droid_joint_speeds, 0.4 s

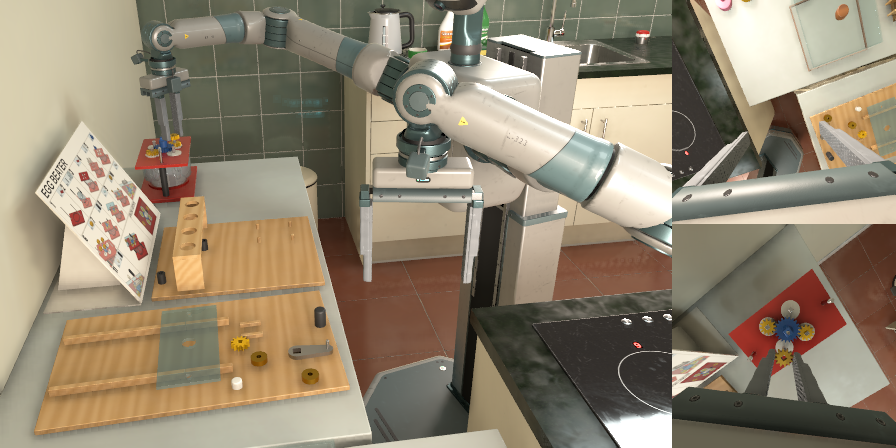R joints 117 64 -115 81 -79 92 73, 603 -554 169, -1 0 -100, -85 -53 1, 33. L joints 130 80 -101 118 110 -111 107, 413 474 264, 0 0 -100, 91 -42 0, 128. Torso joints 663. Base. Camera 807 1164 743, -33 -83 -46, -93 37 -1

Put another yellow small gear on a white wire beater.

[-0.09, 0.02, 0.00, 0.02, -0.03, -0.09, 0.00, 0.79, 0.00, 0.00, 0.00, 0.00, 0.00, 0.00, 0.00, 0.00, 0.000, 0.000, 0.000, 0.000]
